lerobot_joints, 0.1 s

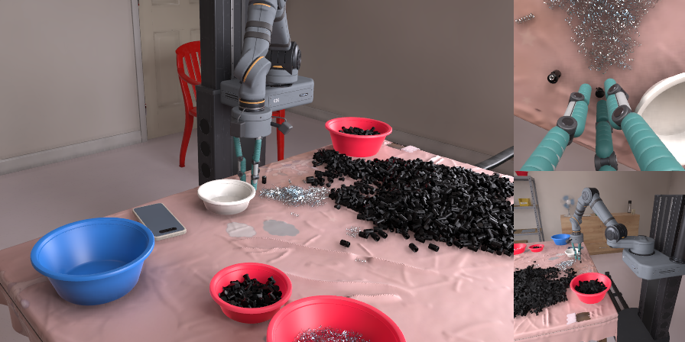R joints 21 34 38 108 -11 40 39, 413 -360 741, 0 -1 -100, 97 -25 0, 22. Torso joints 626. Base. Camera 1308 -1152 1259, -69 62 -38, 67 74 2
{"j1.pos": 21.2, "j2.pos": 34.3, "j3.pos": 37.9, "j4.pos": 107.6, "j5.pos": -10.6, "j6.pos": 39.6, "j7.pos": 38.8, "grip.pos": 17, "t1.pos": 626.2, "forward.pos": 0.0, "left.pos": 0.0, "turn_left.pos": 0.0}

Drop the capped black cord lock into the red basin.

{"j1.pos": 21.2, "j2.pos": 34.3, "j3.pos": 37.9, "j4.pos": 107.6, "j5.pos": -10.6, "j6.pos": 39.6, "j7.pos": 38.8, "grip.pos": 0, "t1.pos": 626.2, "forward.pos": 0.0, "left.pos": 0.0, "turn_left.pos": 0.0}
